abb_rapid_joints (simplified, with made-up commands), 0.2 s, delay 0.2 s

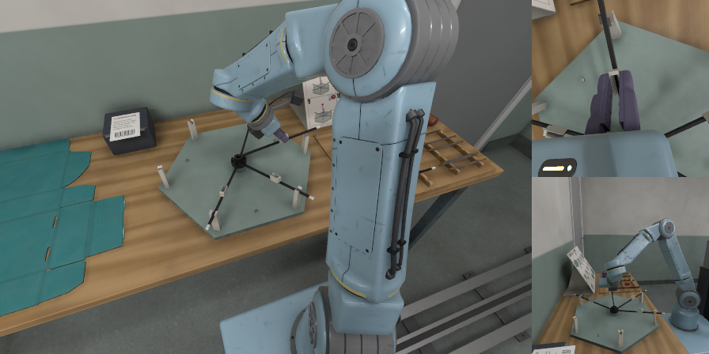R joints 21 21 38 112 -77 88 -74, 487 -51 841, 0 -61 -79, -100 0 0, 9. Torso joints 282. Base. Camera 14 159 1267, 63 -22 -75, -33 -95 0
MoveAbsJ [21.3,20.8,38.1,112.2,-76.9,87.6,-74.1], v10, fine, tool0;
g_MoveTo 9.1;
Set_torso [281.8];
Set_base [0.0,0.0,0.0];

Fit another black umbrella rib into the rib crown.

MoveAbsJ [21.2,21.6,37.9,113.1,-77.3,86.5,-72.3], v50, fine, tool0;
g_MoveTo 0.0;
Set_base [0.0,-0.2,0.0];
